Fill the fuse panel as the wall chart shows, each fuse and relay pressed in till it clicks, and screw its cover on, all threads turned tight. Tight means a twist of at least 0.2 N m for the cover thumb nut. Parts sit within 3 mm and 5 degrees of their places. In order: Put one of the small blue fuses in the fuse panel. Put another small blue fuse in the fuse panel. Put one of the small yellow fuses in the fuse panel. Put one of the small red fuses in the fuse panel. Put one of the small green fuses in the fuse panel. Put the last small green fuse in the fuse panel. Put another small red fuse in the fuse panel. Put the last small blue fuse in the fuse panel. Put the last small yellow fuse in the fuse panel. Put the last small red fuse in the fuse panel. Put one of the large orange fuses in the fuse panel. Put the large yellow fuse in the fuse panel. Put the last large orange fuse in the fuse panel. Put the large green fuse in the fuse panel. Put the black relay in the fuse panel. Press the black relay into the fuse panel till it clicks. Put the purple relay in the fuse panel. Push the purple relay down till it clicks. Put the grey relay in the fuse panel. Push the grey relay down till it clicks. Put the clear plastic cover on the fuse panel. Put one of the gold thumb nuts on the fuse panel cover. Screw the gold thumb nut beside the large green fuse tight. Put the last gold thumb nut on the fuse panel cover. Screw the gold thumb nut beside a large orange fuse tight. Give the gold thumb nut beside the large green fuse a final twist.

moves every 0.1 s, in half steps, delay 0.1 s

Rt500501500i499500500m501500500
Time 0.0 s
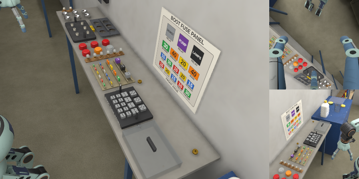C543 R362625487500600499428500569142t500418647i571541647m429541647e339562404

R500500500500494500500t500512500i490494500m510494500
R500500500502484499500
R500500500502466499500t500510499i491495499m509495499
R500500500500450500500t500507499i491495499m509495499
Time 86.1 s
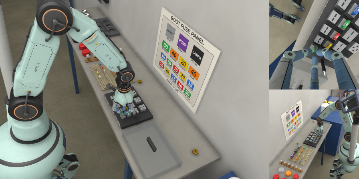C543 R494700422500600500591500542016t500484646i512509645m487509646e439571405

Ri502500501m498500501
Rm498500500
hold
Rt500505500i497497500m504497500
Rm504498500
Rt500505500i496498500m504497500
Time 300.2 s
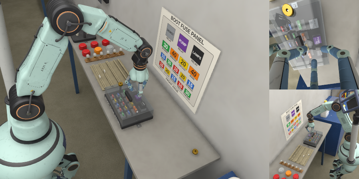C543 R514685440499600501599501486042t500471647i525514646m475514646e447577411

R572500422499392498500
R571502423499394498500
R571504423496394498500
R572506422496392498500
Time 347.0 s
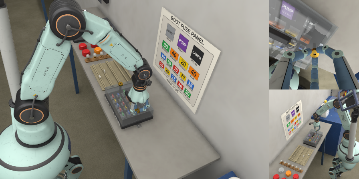C543 R511694419500600500543500410018t500483645i518505646m487510646e449573402

Rt500497500i502502500m498502500
R503496500t500496500i503503500m496503500
R503490500t500492500i505507500m491504500
R498482501t500491500i504507500m490503500
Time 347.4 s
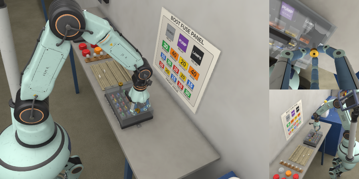C543 R511693419500600500542500409029t500478646i522508646m482513646e449573401

R492474515500498500500t500495501m494501501
R485468534500490500500t500499501
R471474565500472500500i500501500m500499500
R461484589500452500500
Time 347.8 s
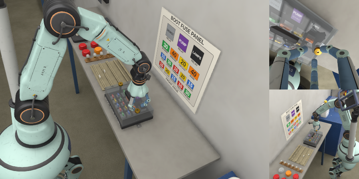C543 R508687427500600500551500414039t500473647i524513646m476515647e444571402

R454496600500430500500
R454500603500414500500
R454500603500408500500
R454502603501412502500
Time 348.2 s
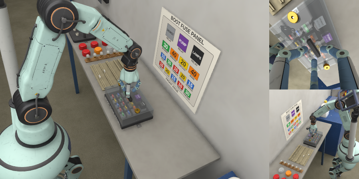C543 R497687448501600499590499457039t500473647i524513646m477514646e441571408

R457508598501428502500
R462516585501450502500
R475526556501472502500
R490532525501488502500
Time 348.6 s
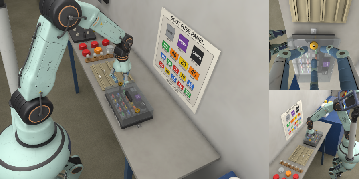C543 R489690466500600499600500496038t500473647i524513646m477514646e442574416

R498526507
R500516500
hold
R500502500
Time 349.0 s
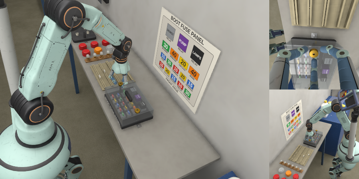C543 R489694467500600500600500498038t500473647i524513646m477514646e444575418

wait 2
Rt500505500i496499500m504497500
R500500500500502500500
Rt500505500
R500500500500502500500t500505500i497498500m504498500
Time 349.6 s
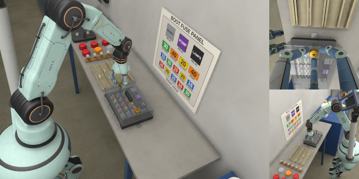C543 R489694467500600500600500497030t500478647i521512646m480511646e444575418

R500500500500504500500t500505500i497498500m504498500
R499500498500506500500t500505500i497498500m504498500
R499500498500510500500t500500499i497498501m500500499
R500500497500518500500t500499500i497498501m499500500
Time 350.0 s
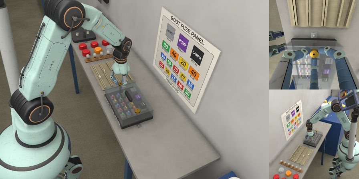C543 R489694466500600500600500492024t500481647i517510646m482511647e444575418

R502500499500532500500i496498500
R502500499500542500500t500506498i492496496m507495497
R499500498500540500500t500517492i479489487m521488488
R499500498500532500500t500521489i475487483m524486485
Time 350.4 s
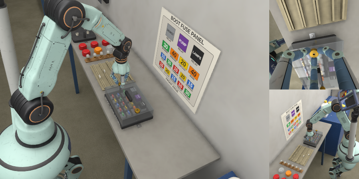C543 R489694466500600500594500466020t500482646i516508647m484510646e444575418

R500500500500518500500t500523487i471485479m526484482
Rt500526484i467483474m529481477
Rt500528482i465483472m530479474
hold
R500498497500502500500t500527483i466483473
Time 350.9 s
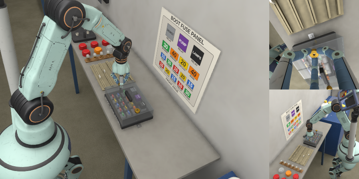C543 R489694466500600500591500459018t500483645i515507646m486511645e444575418

R500498497500508500500m530478475
R499498498500514500500t500529481i464482470m532477472
R499498498500520500500t500532478i460481465m535475467
R500498500500524500500t500535474i457480458m537473461
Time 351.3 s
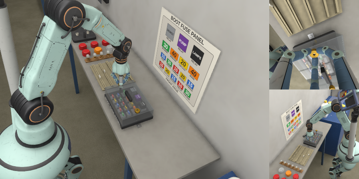C543 R489694466500600500587500450018t500483645i516506646m487511645e444575418

R500498500500516500500t500536473i456480456m538471459
R502498499500506500500t500532478i459483464m533472467
Rt500529481i461485468m530472470
Rt500533477i457484462m533471465
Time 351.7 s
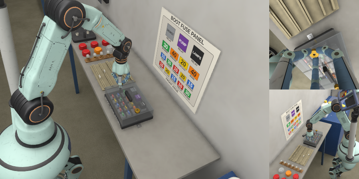C543 R489694466500600500583500444018t500484645i516505645m488512645e444575418

R499496498500502500500t501536473i455482456m536469459
R499498498500508500500
R500498500500514500500
R500496500500522500500t501536473i454483456m535468459
R500496497502524499500
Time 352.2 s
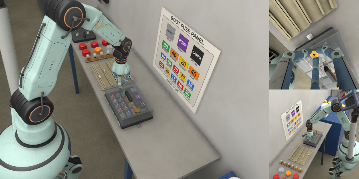C543 R489694466500600500577500436017t500484645i516504645m488513645e444575418

R500496497502516499500
Rt501536473i454485456m534466458
hold
hold
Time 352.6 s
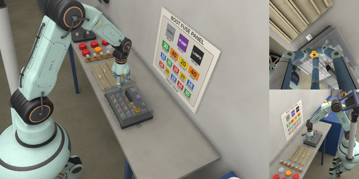C543 R489694466500600500572500431017t500484645i516504645m488513645e444575418

R499498498500508500500
R499498498500516500500t501536473i453486457m534465458
R499496498500524500500t501536473
R499496498500526500500t501536473i453487457
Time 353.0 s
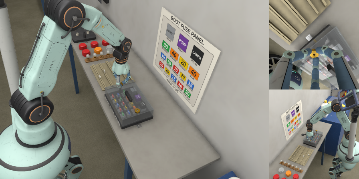C543 R489694466500600500565500424017t500484645i516504645m488513645e444575418

R499498498500518500500t501536473m533464457
Rt502536473
Rt502536473i453488457m533463457
Rt502536473
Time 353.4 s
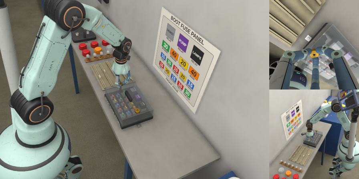C543 R489694466500600500559500420017t500484645i516504645m488513645e444575418

Rt502536472m533463456
R499496498500508500500t502536472i453488457
R499496498500516500500t502536472m533462456
R499496498500524500500t502536472i453489457
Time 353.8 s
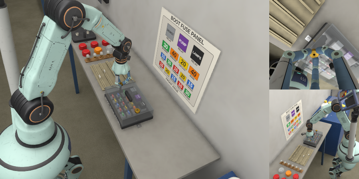C543 R489694466500600500555500417017t500484645i515505645m487512645e444575418

R499496498500526500500t502536472m532462456
R499498498500518500500t502536472
R499496498500508500500t502536472m532461456
Rt502536473i452490458
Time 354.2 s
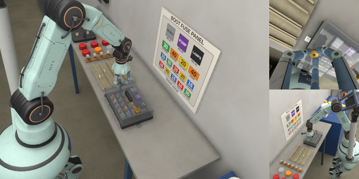C543 R489694466500600500545500411017t500484645i515505645m487512645e444575418

Rt502536473
R499498498t502529481i458489466m530466464
Rt501511495i485495493m513487492
R499500498t500499500i501500500m499500500
R499500498t500497500i502502500m497501500
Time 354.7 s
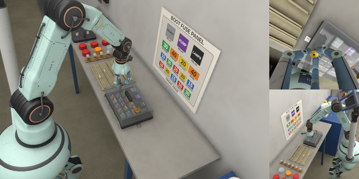C543 R489694466500600500545500411020t500482646i517504646m487513645e444575418

R500498500t500496500i503503500m495502500
R500492500t500482500i514513500m483506501
R500482500t500481500i516514500m482506501
R500466500t500487500i511510500m487504501
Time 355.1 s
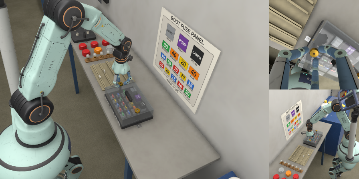C543 R489692466500600500545500411049t500466646i528514646m474518646e443574417

R500448500
R496428498t500500501
R492410497m499500500
R486406493
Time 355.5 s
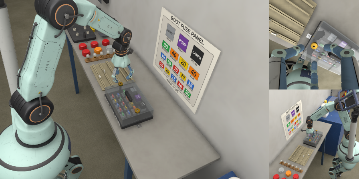C543 R488678466500600500545500410059t500462647i533518646m468519646e437570411

R478410490
R467438486
R459468483
R464498483
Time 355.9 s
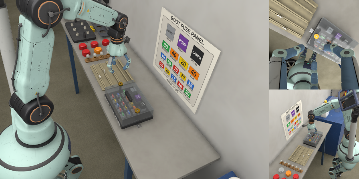C543 R481664463501600500545500410059t500463647i533518646m468519646e428566403

R474512488
R483516493
R493510498
hold
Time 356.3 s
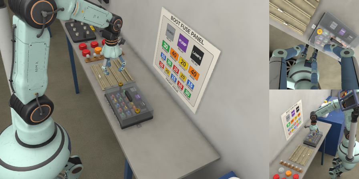C543 R477666461500600500545500411059t500463647i533518646m468519646e426565402

R500502500
hold
hold
hold
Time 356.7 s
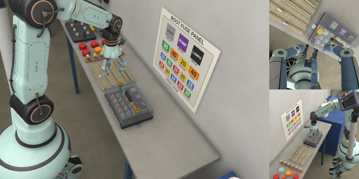C543 R477667461500600500545500411059t500463647i533518646m468519646e427565402

hold
hold
hold
hold
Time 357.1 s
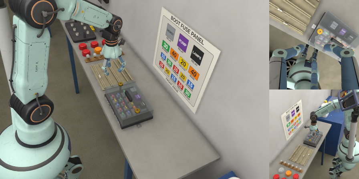C543 R477667461500600500545500410059t500463647i533518646m468519646e427565402

done
